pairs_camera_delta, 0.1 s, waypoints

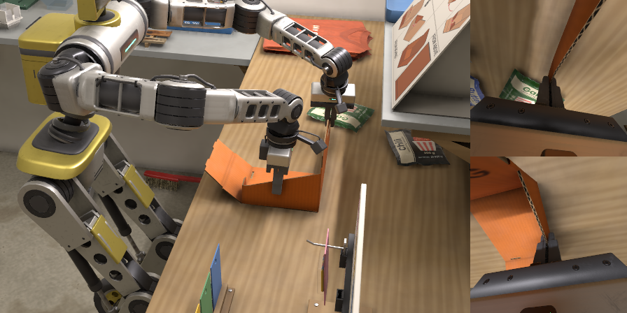R 95 70 1562, -4 84 54, -17 53 -83, 2. L 253 -94 1857, 3 65 76, -99 -6 9, 2. Base. Camera 950, 1 -85 -53

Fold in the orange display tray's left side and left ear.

R: position x=+0 y=+5 z=+5 rotation rx=+0.0 ry=+0.3 rz=+0.2 grip=-2 | L: position x=-27 y=+1 z=-1 rotation rx=+0.2 ry=-18.3 rz=-11.0 grip=-2 | base forward=+0 left=+0 turn_left=+0.0
